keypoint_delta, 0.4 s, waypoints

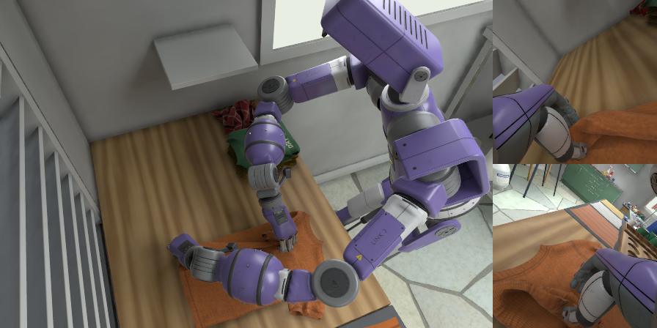R 104 994 515, -3 100 3, 52 4 -86, 32, tips 15 23 124, 21 70 125, 4 70 125, -13 71 122. L -168 997 458, -9 99 9, 68 12 -72, 32, tips 15 -23 124, 21 -70 125, 4 -70 125, -12 -70 122. Base. Camera 1823, 0 78 62, 100 0 0

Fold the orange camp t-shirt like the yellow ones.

R510491462496493522484503527t500500500i500500500m500500500r500500499 L504498463542488455536514462t500501500i500499500m500500500r500500500 B500500500
